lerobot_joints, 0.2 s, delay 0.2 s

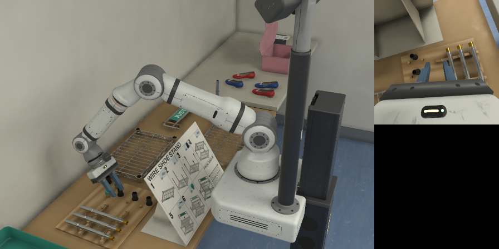R joints -15 60 79 11 72 21, 554 176 126, -53 3 -84, 18 98 -8, 32. Torso joints 592. Base. Camera -275 1255 1196, 37 -77 -51, -91 -42 -3
{"j1.pos": -15.3, "j2.pos": 59.9, "j3.pos": 79.2, "j4.pos": 10.5, "j5.pos": 72.2, "j6.pos": 21.3, "grip.pos": 29, "t1.pos": 591.7, "forward.pos": 0.0, "left.pos": 0.0, "turn_left.pos": 0.0}

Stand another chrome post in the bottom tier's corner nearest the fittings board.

{"j1.pos": -19.9, "j2.pos": 66.0, "j3.pos": 73.0, "j4.pos": 11.5, "j5.pos": 69.6, "j6.pos": 15.2, "grip.pos": 29, "t1.pos": 591.8, "forward.pos": 0.0, "left.pos": 0.0, "turn_left.pos": 0.0}
